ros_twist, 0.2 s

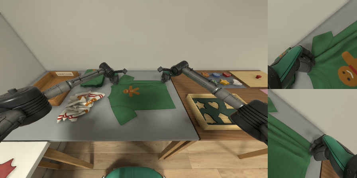R 689 -236 34, 2 1 -100, 100 0 2, 0, tips 14 53 118, 22 54 124, 4 55 124, -12 59 122, -28 61 109. L 689 136 16, 0 -2 -100, -100 -1 0, 0, tips 18 -47 120, 21 -61 126, 4 -53 123, -12 -52 122, -28 -54 109. Base. Head 0 36. Camera 149 0 482, 72 0 -70, 0 -100 0

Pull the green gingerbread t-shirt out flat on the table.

right_twist: {linear: {x: -0.006, y: 0.003, z: 0.015}, angular: {x: 0.00, y: -0.03, z: 0.00}}
right_gripper: {position: 0.016}
right_thumb: {thumb_x: 0.000, thumb_y: -0.016, thumb_z: -0.001}
right_index: {index_x: -0.003, index_y: 0.016, index_z: 0.001}
right_middle: {middle_x: -0.003, middle_y: 0.019, middle_z: 0.002}
right_ring: {ring_x: 0.000, ring_y: 0.014, ring_z: 0.000}
right_little: {little_x: 0.000, little_y: 0.013, little_z: 0.000}
left_twist: {linear: {x: 0.000, y: 0.000, z: 0.000}, angular: {x: 0.00, y: 0.00, z: 0.00}}
left_gripper: {position: 0.000}
left_thumb: {thumb_x: 0.000, thumb_y: 0.000, thumb_z: 0.000}
left_index: {index_x: 0.000, index_y: 0.000, index_z: 0.000}
left_middle: {middle_x: 0.000, middle_y: 0.000, middle_z: 0.000}
left_ring: {ring_x: 0.000, ring_y: 0.000, ring_z: 0.000}
left_little: {little_x: 0.000, little_y: 0.000, little_z: 0.000}
cmd_vel: {linear: {x: 0.000, y: 0.000}, angular: {z: 0.00}}
head: {pan: 0.00, tilt: 0.00}
